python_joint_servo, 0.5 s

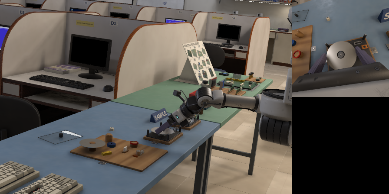R joints 105 87 -89 126 -116 53 36, 687 -276 48, 70 -8 -71, -11 -99 0, 91. Torso joints 550. Camera 241 1366 578, 30 -93 -23, -94 -33 8
arm.servo_j([1.829, 1.525, -1.559, 2.201, -2.022, 0.927, 0.622])
arm.gripper.move(0.091)
torso.move(0.550)

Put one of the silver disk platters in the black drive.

arm.servo_j([1.828, 1.504, -1.585, 2.199, -2.057, 0.918, 0.626])
arm.gripper.move(0.086)
